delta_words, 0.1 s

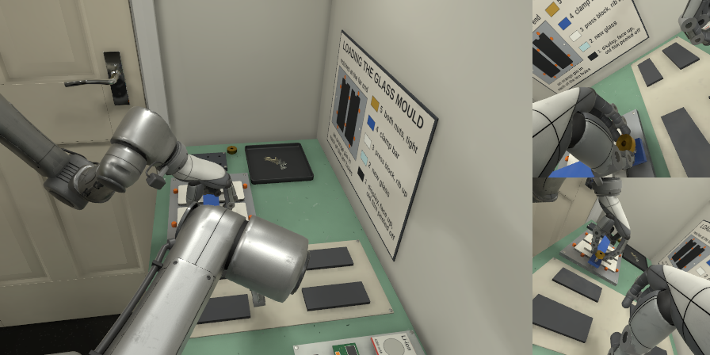R -1 518 436, 0 99 12, 2 -12 99, 24, tips 15 23 122, 17 79 123, 7 47 80, -11 43 71. L -97 547 622, 0 100 0, -93 0 -36, 21, tips 15 -31 134, 26 -68 135, 7 -69 136, -11 -46 60. Base. Camera 611, 1 58 81, 100 -2 0

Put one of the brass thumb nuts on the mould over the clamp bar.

R right 0 tipaway 0 open 1t500500500i500500500m500500499r500500500 L left 1 down 3 close 15t501485496i499507499m500509496r500500500 B500500500
